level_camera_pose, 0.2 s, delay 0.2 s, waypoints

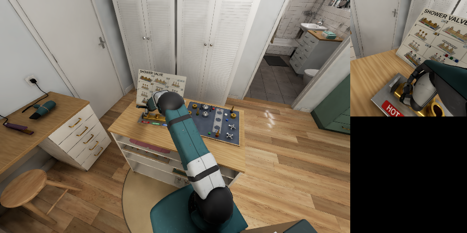R -231 720 746, -38 93 -1, 3 2 100, 6, tips 18 31 107, 18 60 108, 6 43 67. Base. Head -21 46. Camera 774, 0 71 70, 100 1 0
R442680436462593499503502600006t500500500i500500500m500500500 B500500500 E500500

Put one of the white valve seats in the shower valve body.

R442681436463593499502502600003t500502498i500498499
